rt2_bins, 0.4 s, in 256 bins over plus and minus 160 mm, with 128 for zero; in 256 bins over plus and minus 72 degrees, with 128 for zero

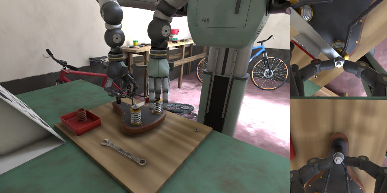R 458 -270 87, 1 0 -100, -100 -7 -1, 17, tips 0 -18 129, 23 103 129, 0 16 130, -23 102 129. L 417 -93 115, -1 -1 -100, -78 -63 1, 12, tips 0 16 129, 23 -83 142, 0 -14 131, -23 -83 142. Base. Camera 891 248 368, -70 -59 -40, -65 76 0

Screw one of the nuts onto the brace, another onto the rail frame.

0 128 129 128 128 128 167 239 128 132 129 128 127 128 128 124 128 128 128 129 128 129 128 128 128 128 216 128 128 128 128 117 121 128 128 128 128 119 121 128 128 128
